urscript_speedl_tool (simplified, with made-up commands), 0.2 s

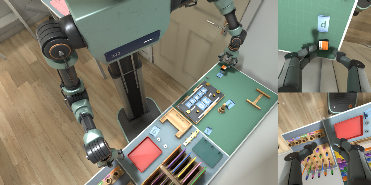R -207 866 132, 0 100 0, 89 0 45, 41, tips 0 -30 145, 12 28 147, -12 28 147. L 497 1016 776, 1 100 0, -78 1 63, 41, tips 0 30 146, 12 -28 146, -12 -29 147. Base. Camera 1069, -8 87 49, 100 10 0

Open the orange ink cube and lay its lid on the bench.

right: speedl(in_tool([0.000, 0.000, 0.000, 0.00, 0.00, 0.00]), a=5)
right: rq_move(171)
right: set_thumb([0.000, 0.000, 0.000])
right: set_index([0.000, 0.000, 0.000])
right: set_middle([0.000, 0.000, 0.000])
left: speedl(in_tool([0.000, 0.000, 0.011, -0.04, 0.03, 0.09]), a=5)
left: rq_move(171)
left: set_thumb([0.000, 0.000, 0.000])
left: set_index([0.000, 0.000, 0.000])
left: set_middle([0.000, 0.000, 0.000])
set_base([0.000, 0.000, 0.00])
